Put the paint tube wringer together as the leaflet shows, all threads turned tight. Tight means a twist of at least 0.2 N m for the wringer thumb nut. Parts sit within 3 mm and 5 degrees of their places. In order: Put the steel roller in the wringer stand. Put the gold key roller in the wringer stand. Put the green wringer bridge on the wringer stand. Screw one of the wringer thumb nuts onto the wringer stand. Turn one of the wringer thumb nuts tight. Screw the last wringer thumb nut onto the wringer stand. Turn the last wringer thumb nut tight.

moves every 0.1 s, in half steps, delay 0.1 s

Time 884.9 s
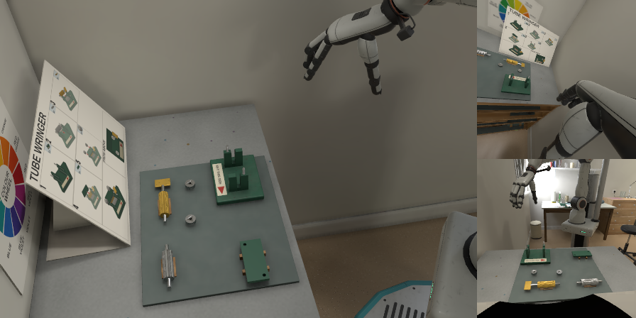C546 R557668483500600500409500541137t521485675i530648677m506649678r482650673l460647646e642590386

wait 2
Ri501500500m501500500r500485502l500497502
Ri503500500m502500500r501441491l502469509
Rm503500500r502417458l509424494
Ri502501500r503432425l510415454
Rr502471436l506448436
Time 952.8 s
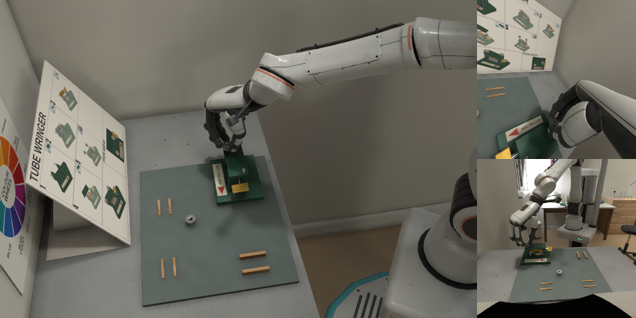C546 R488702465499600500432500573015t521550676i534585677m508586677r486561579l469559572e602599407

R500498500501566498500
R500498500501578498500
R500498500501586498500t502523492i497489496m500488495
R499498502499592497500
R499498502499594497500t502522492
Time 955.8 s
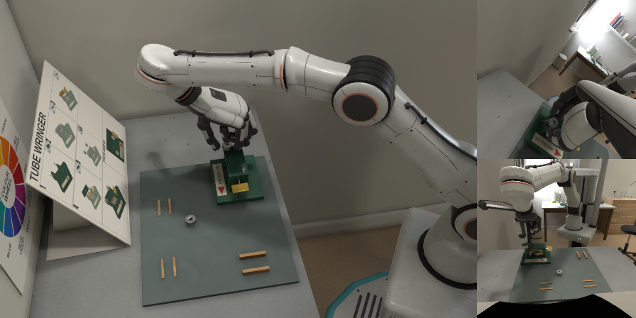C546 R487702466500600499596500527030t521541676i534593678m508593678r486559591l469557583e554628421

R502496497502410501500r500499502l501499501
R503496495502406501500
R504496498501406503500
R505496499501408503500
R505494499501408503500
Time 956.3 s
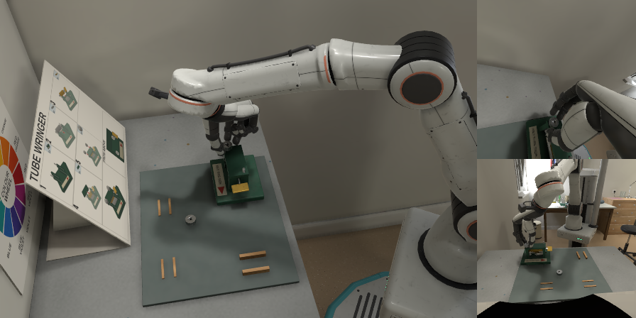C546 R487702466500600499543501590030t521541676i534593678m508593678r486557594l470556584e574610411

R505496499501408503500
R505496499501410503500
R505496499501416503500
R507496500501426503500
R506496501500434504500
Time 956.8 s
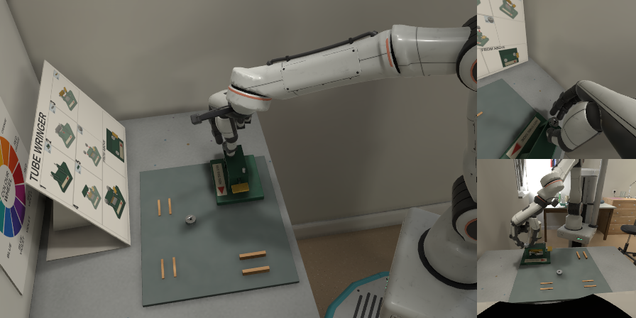C546 R487702465501600500461501592030t521541676i534592678m508593678r486557594l470556584e596600407

R505496503500448504500
R505496503501458503500
R503498502499462502500
R502498504499464502500
R502498504499464502500
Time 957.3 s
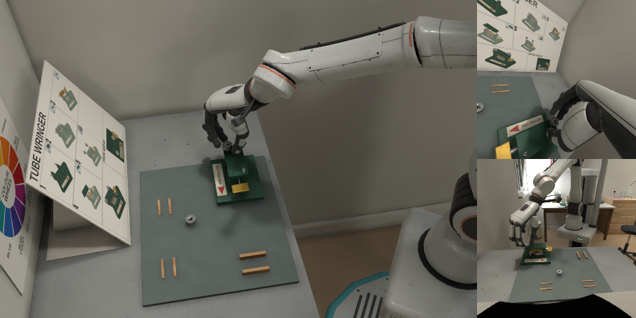C546 R488702465501600501422500562030t521541676i534592678m508593678r486557594l470556584e603599407

R503498502499464502500
R503498502499466502500
R503498502497464501500
R503498502497464501500
R502498504499464502500
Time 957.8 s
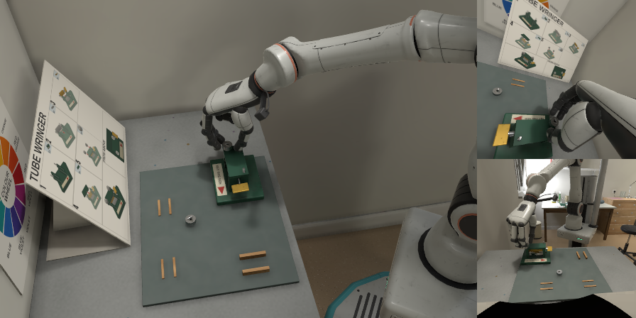C546 R488702466501600501405500532030t521541676i534592678m508593678r486557594l470556584e603599409

R502500501499458502500
R502498501497450501500
R502498504497448501500
R501498503497442501500
R502500501497430501500
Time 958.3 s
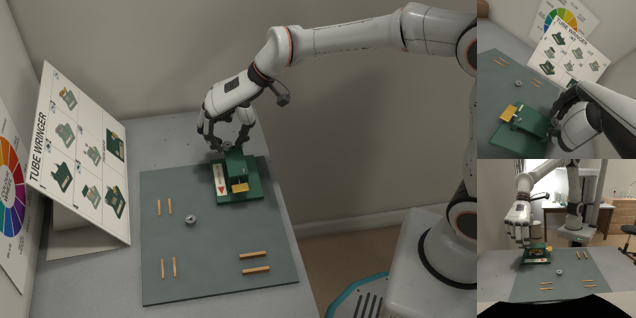C546 R488702466500600501400500490030t521541676i534592678m508593678r486557594l470556584e598601415

R502500504498422499500
R501500503497416498500
R500498504497410498500
R500500504497410498500
R501500503498418496500
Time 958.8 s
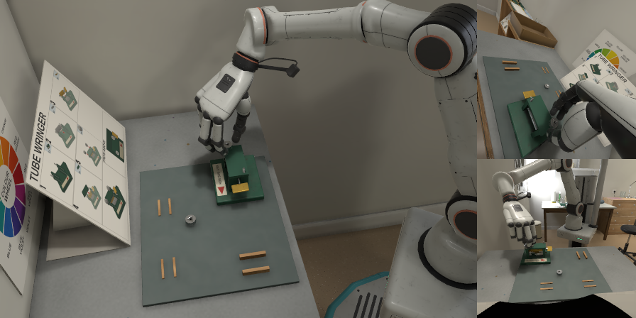C546 R488702467498600502435500424030t521541676i534592678m508593678r486557594l470556584e583610430

R502502501498438496500
R502502501498458496500t500502500i500496500m501497500
R502502501499480495500t500508500i500494500m501491500
Rt500509500i500494500m500494500
R503500499499500497500t500503501i500494500m499500500
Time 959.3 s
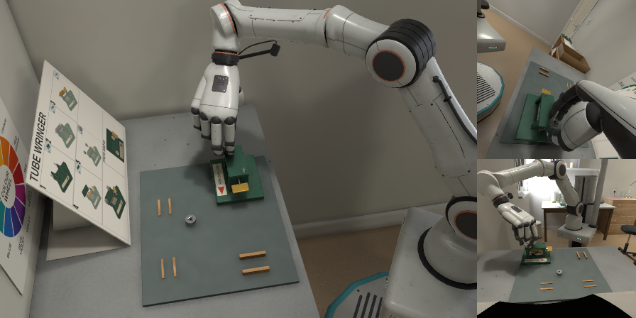C546 R488702467498600501480500402024t521544676i534589678m509589678r486557594l470556584e571621437

Rt500499500i500499500m500498499
Rt502511496i499494498m500491497r500500497l500500498
Rt502520493i498491496m500488495r500500496l501500496
Rt502515495i499493497m499490496r500500496l501501496
Rt502518494i498492497m499489496r500500496l501501496
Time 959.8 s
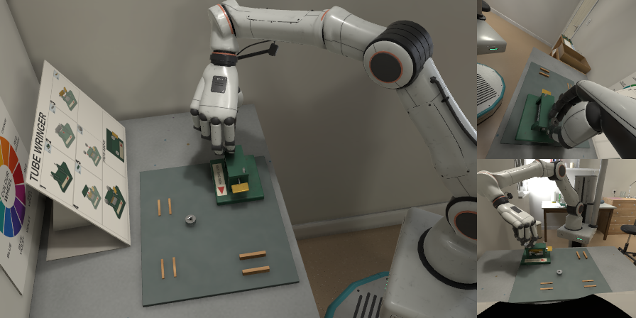C546 R488702467500600500480500402017t521548676i534584678m509587678r486557591l470556582e570622438

R503496499500504500500t502519494r500500496l501501496
R503496499500522500500r500500496
R503496499500542500500r500501496l500501497
R504496498502566501500t502520493i499491497m500488495r499501496l500501497
R504498498502586501500t502523492i498489497m500487495r499501496l500501497
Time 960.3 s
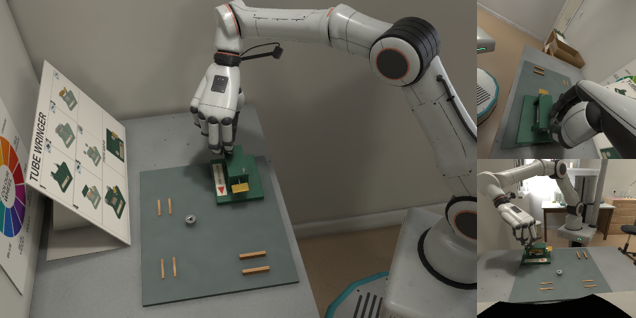C546 R488702467500600500465500406016t521549676i533585678m508587678r487557585l470557576e573618436

R504498498501594503500t502526490i498488496m500486494r499501497l500501497
R504498498502592504500t502527490i498487496m499485494r500502498
R504498498502586504500r500502498l500501499
R504498498503580502500
R504498498503568502500t502526491i497488496r499502499
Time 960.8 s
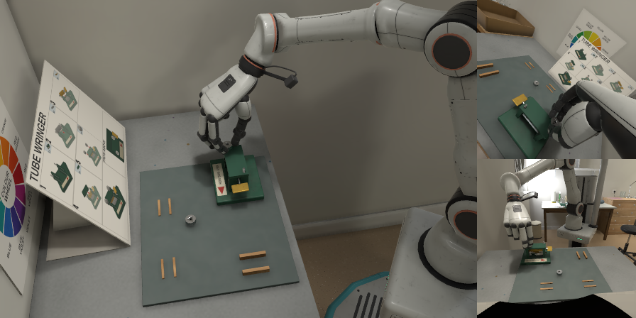C546 R488702466501600499407500463015t522549676i534584678m509586678r486559580l469559572e592604422

R504498498503558502500t502525491m500486494
R504498498503550502500
R504498498504548500500t501523492i498488496
R504498498503544499500
R503498499503538499500
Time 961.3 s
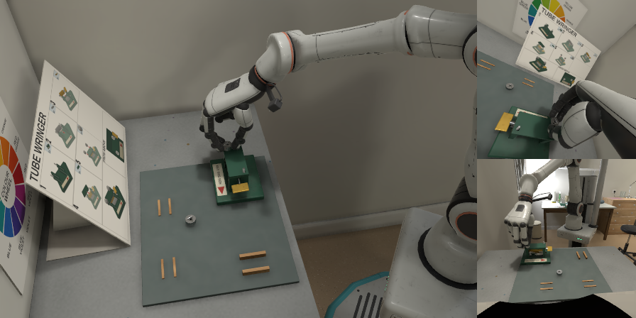C546 R488702466500600499402500518016t522549676i534585678m509587678r485561580l469559572e601600412

R503498499503536499500t501522492i498489496m499487495
R503498499502536501500
R503498499502536501500
R501498498501536498500
R501498498501538498500
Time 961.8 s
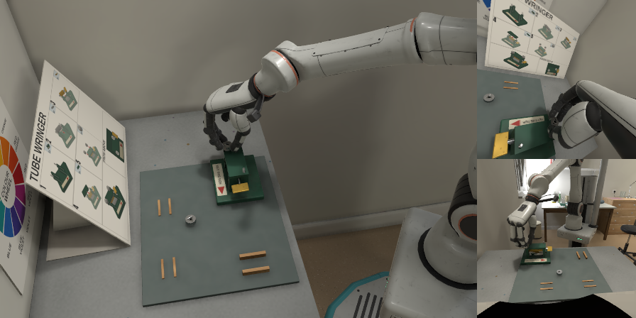C546 R488702466499600500414499551016t522549676i534584678m509587678r485561580l469559572e604599408

R501498498501538498500
R503498499501538498500
R503498499501542498500
R501498498501554498500
R500498500501566498500
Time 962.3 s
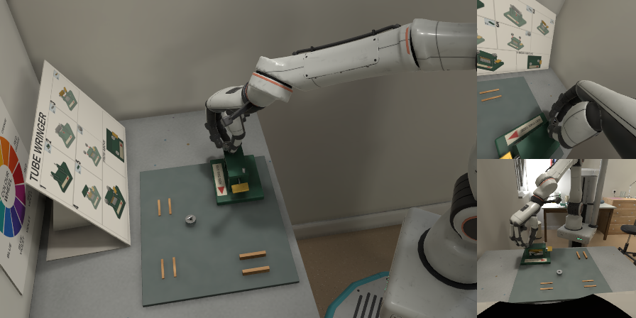C546 R488702466499600500438500579016t522549676i534585678m509587678r485561580l469559572e601599407

R500498500501576498500
R500498500501586498500
R500498500499592497500
R499498502499592497500
R501498503499592497500
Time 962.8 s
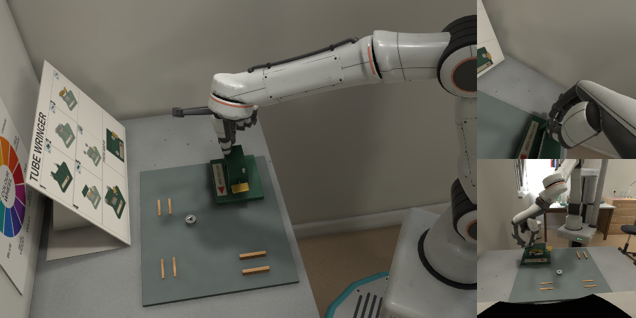C546 R487703466499600500508500600016t522549676i534584678m509586678r485561580l469559572e585604408

R501498503499594497500
R501498503497594498500t500524492
R502498501497592498500
R502498501498590499500
R502498501497584501500
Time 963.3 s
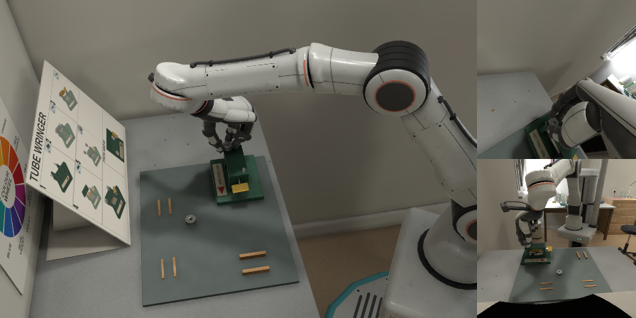C546 R487703466499600501582500557016t521548676i534584678m509586678r485561580l469559572e561620415

R502498501496572500500
R502498501496554500500t501523492i498491497m500488495
R502498501497536501500
R503498499497516501500
R503498499497504501500t501513496i499495498m499493497
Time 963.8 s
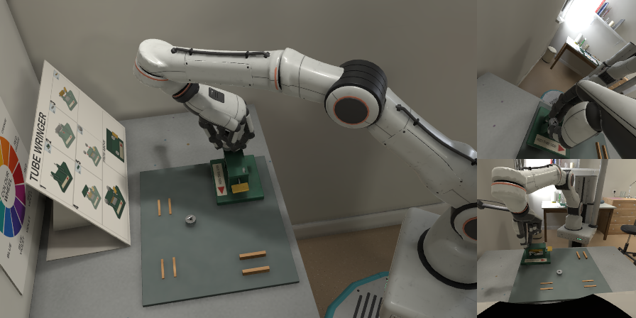C546 R487703467500600501600500500016t520548676i534584678m509587678r485561580l469559572e551634425

Rt500502500i500499500m500499500
R501498498499500502500t500499500i500501500m500501500
Rt500499500i500501500m500501500
R503498499t500498499i500502499m500501499
Rt500498500i500502500m500502500
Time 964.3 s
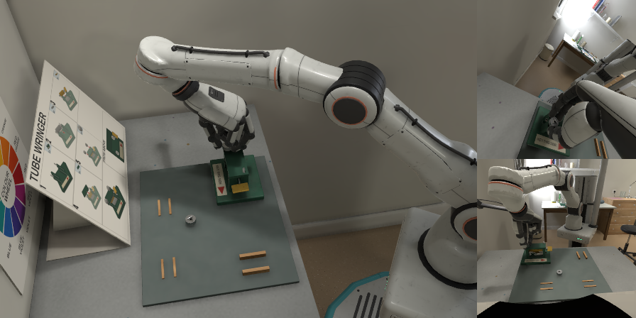C546 R487703466499600500600501498020t521546676i534586678m509589679r485561580l469559572e550635425

Rt500495500i500506500m500505499r500499502l501498503
Rm500503500r501495505l501497504
Rt501497500i499503500r501497508l500497507
R503498499500492500500r501499505
R503498499500474500500r500500503l501500503
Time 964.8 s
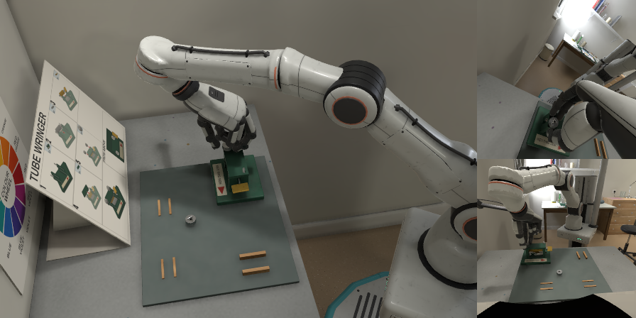C546 R487702466499600500600501498030t521541676i534592678m509593678r486557585l469556577e551634425

R503496499500454500500r499500503l501500502
R503496499500436500500l501500502
R502496497500422500500r500500503l500500502
R502496497502414501500r500500503l500500503
R502496497502410501500r500500503
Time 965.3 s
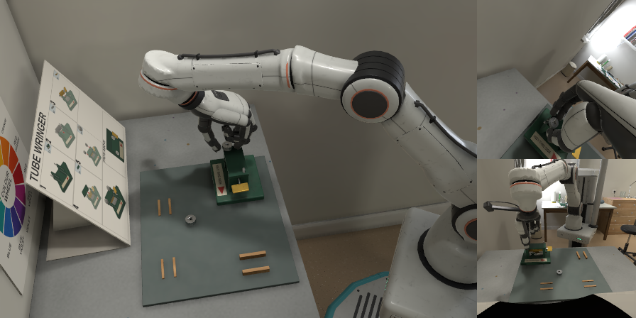C546 R487703466500600499590500544030t521541676i533592678m509593678r486557590l470556582e557624418

R504496498502408501500
R504496498501408503500r500500501l501500501
R505494499501408503500
R505494499501406503500
R505496499501406503500
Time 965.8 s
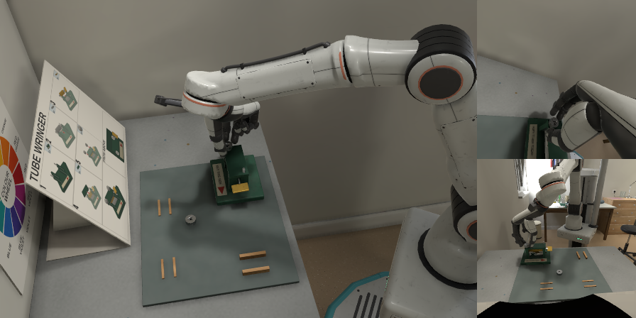C546 R487703466500600499524501597030t521541676i533592678m509593678r486557594l470556585e579607409

R505498499501410503500
R507496500501420503500
R507496500501430503500
R506496501500436504500
R505496503500450504500
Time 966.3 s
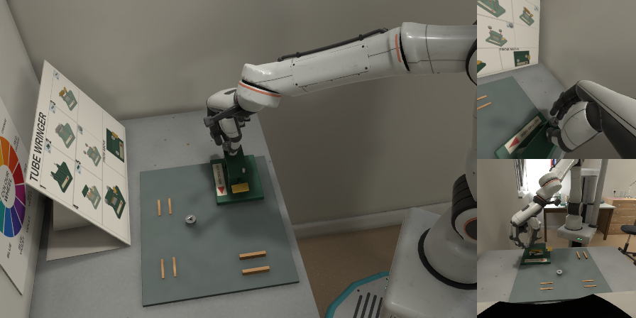C546 R488702465501600500447501585030t521541676i533592678m509593678r486557594l470556585e599600407

R504496505499460502500
R503498502499464502500
R503498502499462502500
R505498503499464502500
R502498504499464502500
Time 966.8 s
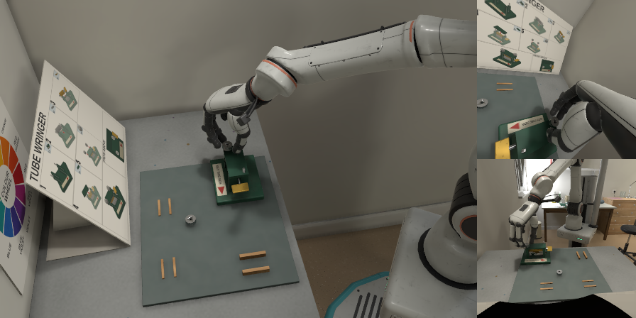C546 R488702465501600501417500556030t521541676i533592678m509593678r486557594l470556585e603599408

R503498502499464502500
R503498502497464501500
R502498501497464501500
R501498503499462502500
R503500502499456502500
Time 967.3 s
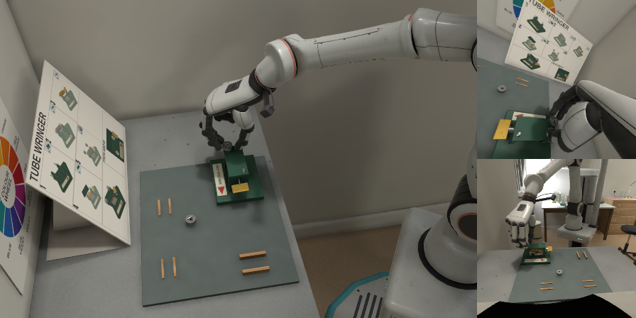C546 R488702466500600501403500524030t521541676i533592678m509593678r486557594l470556585e602599410

R502498501497450501500
R501498503497448501500
R502498504497440501500
R503500502498428499500
R502500504497418498500
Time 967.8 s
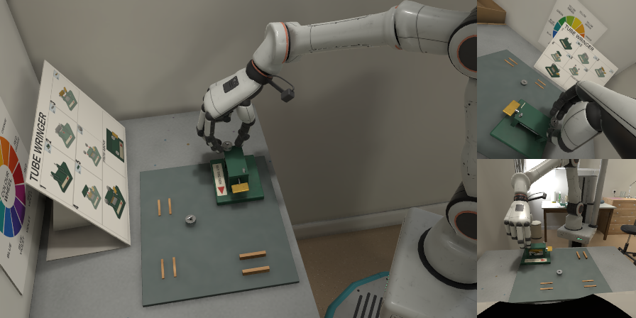C546 R488702466499600501403500476030t521541676i533592678m509593678r486557594l470556585e596602418

R501500503497414498500
R500500504497412498500
R501500503497410498500
R501500503498420496500
R500502500498442496500
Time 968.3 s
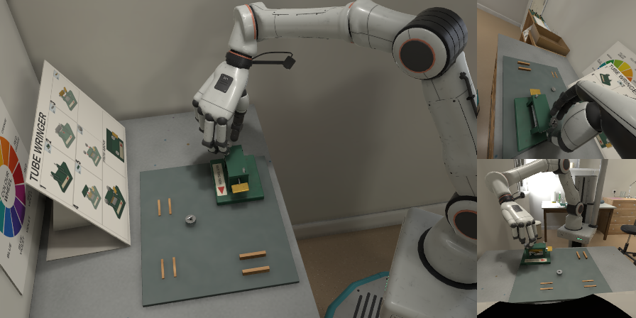C546 R488702467498600502451500413030t521541676i533592678m509593678r486557594l470556585e578614433

R500502500498464496500t500503500i500497500m500495499
Rt500508500i500491500m500494499
Rt500509501i500494501m500495500
R503500499499500497500t500503500i500501500m500501500
Ri500497499m500498499
